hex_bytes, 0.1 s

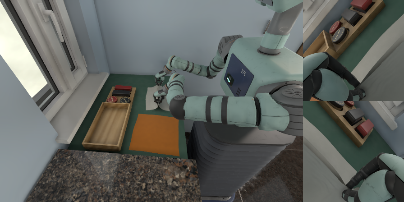R 54 618 879, 1 100 0, -100 1 7, 0, tips 13 32 103, 14 45 103, 5 38 53. L 42 617 679, 1 100 0, 100 -1 -7, 0, tips 13 -32 103, 14 -46 104, 6 -38 53. Base. Camera 663, 0 66 75, 100 0 0

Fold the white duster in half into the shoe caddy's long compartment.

800800800800800800FF08008008008008008008008008007FF7FE7F3800800800FFF800800800800800800800800800800800800
